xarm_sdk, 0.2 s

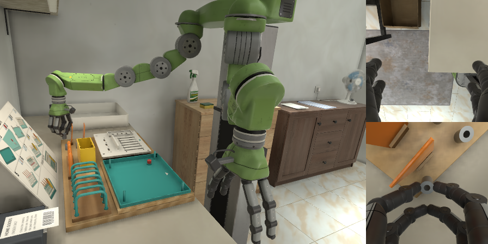R 657 -370 850, 0 0 -100, 71 71 0, 14, tips 18 -14 146, 18 16 146, -18 6 142, -18 -6 142. L 340 560 963, 0 0 -100, 0 -100 0, 126, tips 18 74 147, 18 -74 147, -18 -74 147, -18 74 147. Base. Camera 653 882 1274, -45 -85 -28, -89 45 7
right.set_servo_cartesian([657.3, -370.4, 849.6, 179.9, 0.2, 134.9])
right.set_gripper_position(96)
right.move_thumb(18.3, -14.5, 145.8)
right.move_index(18.4, 15.7, 145.5)
right.move_middle(-18.4, 5.9, 141.9)
right.move_ring(-18.4, -5.9, 141.9)
left.set_servo_cartesian([339.6, 559.7, 963.5, -180.0, 0.1, 0.0])
left.set_gripper_position(850)
left.move_thumb(18.4, 74.0, 146.6)
left.move_index(18.4, -74.1, 146.5)
left.move_middle(-18.4, -74.1, 146.5)
left.move_ring(-18.4, 74.1, 146.5)
base.move(0.0, 0.0, 0.0)

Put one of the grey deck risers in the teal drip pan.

right.set_servo_cartesian([655.8, -369.2, 903.7, 180.0, 0.1, 134.9])
right.set_gripper_position(0)
right.move_thumb(18.3, -0.9, 140.1)
right.move_index(18.4, -3.0, 138.2)
right.move_middle(-18.4, -2.5, 138.2)
right.move_ring(-18.4, 2.5, 138.2)
left.set_servo_cartesian([339.2, 559.7, 963.8, -180.0, 0.0, 0.0])
